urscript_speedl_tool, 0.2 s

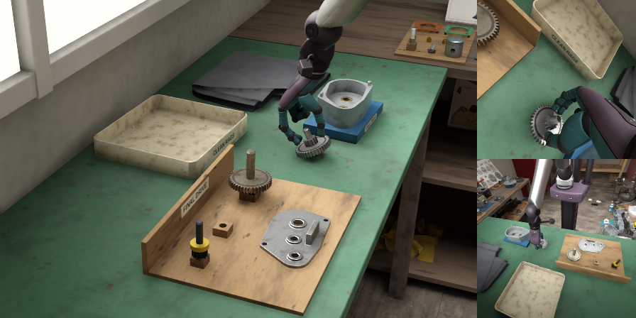R 159 721 1457, 41 91 -12, -85 42 30, 40, tips 15 20 124, 23 74 125, 6 74 125, -10 40 66, -22 40 60. Camera 770, 1 47 88, 100 -1 0

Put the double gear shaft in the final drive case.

speedl(in_tool([-0.002, 0.000, 0.020, 0.00, 0.00, 0.00]), a=5)
rq_move(149)
set_thumb([0.000, 0.000, 0.000])
set_index([0.000, 0.000, 0.000])
set_middle([0.000, 0.000, 0.000])
set_ring([0.000, 0.000, 0.000])
set_little([0.000, 0.000, 0.000])
